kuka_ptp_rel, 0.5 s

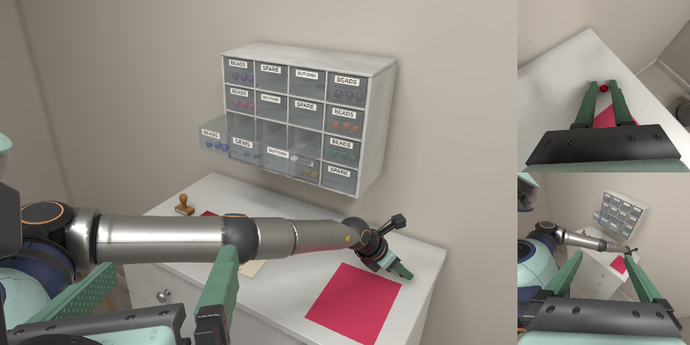R joints 91 50 -16 122 -56 78 7, 259 -99 497, 21 92 -34, 97 -17 15, 80. L joints 83 -3 119 28 81 27 -19, 755 357 15, 68 17 -71, 23 -97 -1, 24. Torso joints 434. Camera 287 -332 696, 15 87 -47, 98 -18 -1

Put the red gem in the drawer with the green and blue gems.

R: PTP_REL {A1 -0.02, A2 -0.17, A3 -0.25, A4 -0.19, A5 -0.20, A6 0.01, A7 -0.15}
L: PTP_REL {A1 -1.32, A2 1.21, A3 -1.36, A4 -3.10, A5 -1.21, A6 0.31, A7 2.97}
